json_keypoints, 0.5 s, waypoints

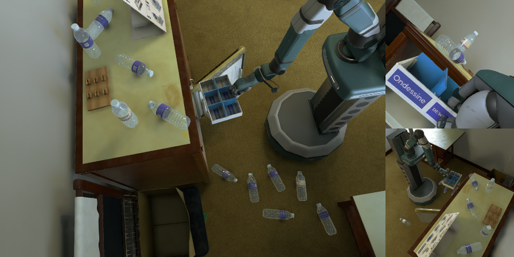R 576 67 917, 44 4 -90, 89 10 44, 0, tips 15 39 124, 22 52 125, 4 53 125. Base. Camera 716 630 2001, 7 -36 -93, -99 11 -12
{"arm": {"points": [523.4, 62.5, 1024.4, 567.1, 66.1, 912.2, 584.9, 68.1, 921.0], "thumb": [15.1, 38.9, 123.6], "index": [22.0, 51.9, 125.3], "middle": [3.6, 53.3, 125.0]}, "base": [0.0, 0.0, 0.000]}

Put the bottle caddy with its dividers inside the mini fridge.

{"arm": {"points": [522.4, 62.2, 902.0, 566.7, 65.9, 790.1, 584.9, 67.9, 799.2], "thumb": [21.4, 68.3, 108.7], "index": [18.9, 31.9, 115.4], "middle": [4.6, 41.3, 117.0]}, "base": [-0.1, 0.0, 0.000]}
